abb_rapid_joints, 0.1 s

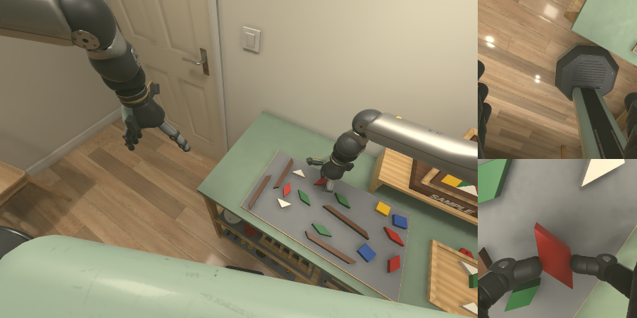R joints 74 40 -95 85 -73 -11 131, 547 -249 55, 1 0 -100, 100 4 1, 23, tips 0 -22 129, 23 85 142, 0 18 130, -23 89 139. L joints -31 134 33 128 -61 25 -112, 427 288 321, 0 0 -100, 0 -100 0, 126, tips 0 76 145, 23 -74 147, 0 -74 147, -23 -74 147. Torso joints 866. Base. Camera 127 14 732, 57 10 -82, 17 -99 0
T_ROB_R: MoveAbsJ [74.4,40.0,-95.5,84.6,-72.7,-10.7,131.2], vmax, fine, tool0;
T_ROB_R: g_MoveTo 22.6;
T_ROB_R: Set_thumb [0.0,-22.2,128.7];
T_ROB_R: Set_index [23.0,85.1,142.4];
T_ROB_R: Set_middle [0.0,18.1,130.4];
T_ROB_R: Set_ring [-23.0,89.4,139.3];
T_ROB_L: MoveAbsJ [-31.0,134.0,33.5,127.8,-61.4,24.5,-111.5], vmax, fine, tool0;
T_ROB_L: g_MoveTo 126.1;
T_ROB_L: Set_thumb [0.0,75.7,144.9];
T_ROB_L: Set_index [23.0,-74.1,146.5];
T_ROB_L: Set_middle [0.0,-74.1,146.5];
T_ROB_L: Set_ring [-23.0,-74.1,146.5];
Set_torso [866.2];
Set_base [0.0,0.0,0.0];

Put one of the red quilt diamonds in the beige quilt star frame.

T_ROB_R: MoveAbsJ [74.3,46.4,-95.9,90.6,-72.1,-11.2,125.1], vmax, fine, tool0;
T_ROB_R: g_MoveTo 7.8;
T_ROB_R: Set_thumb [0.0,-18.5,126.9];
T_ROB_R: Set_index [23.0,91.0,138.2];
T_ROB_R: Set_middle [0.0,13.0,128.2];
T_ROB_R: Set_ring [-23.0,85.5,141.3];
T_ROB_L: MoveAbsJ [-30.9,134.0,33.5,127.9,-61.4,24.5,-111.4], vmax, fine, tool0;
